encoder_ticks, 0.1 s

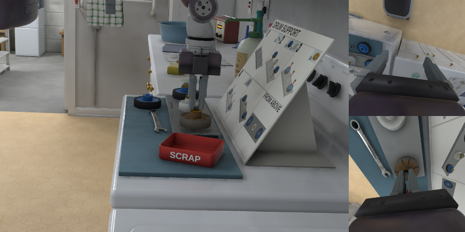R joints 12 62 12 66 0 40 86, 552 -297 79, 0 0 -100, 99 -14 0, 12. L joints -1 10 15 125 0 30 1, 356 184 252, 0 0 -100, 0 100 0, 94. Torso joints 900. Base. Camera 325 -1399 370, 15 95 -28, 99 -14 6
2187,2755,2187,2799,2044,2499,3025,12,2040,2164,2214,3471,2051,2388,2054,94,900,0,0,2048

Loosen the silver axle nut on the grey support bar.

2187,2755,2189,2796,2044,2499,2695,0,2040,2164,2214,3470,2051,2388,2054,94,900,0,0,2048
